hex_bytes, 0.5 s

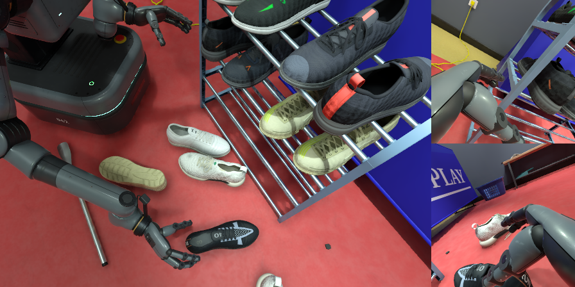R -35 790 76, 88 45 12, 22 -17 -96, 92, tips 17 -8 124, 29 101 125, 6 101 125, -17 101 121. L -103 542 680, 72 35 -61, -65 0 -76, 96, tips 17 13 122, 29 -106 124, 6 -107 125, -18 -107 121. Camera 935, 4 89 46, 100 -5 0

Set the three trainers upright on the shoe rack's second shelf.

7837EC8A78008008000968008008008008008008008008008008008008146E68017C2802887000800800800800800800800800800800800800
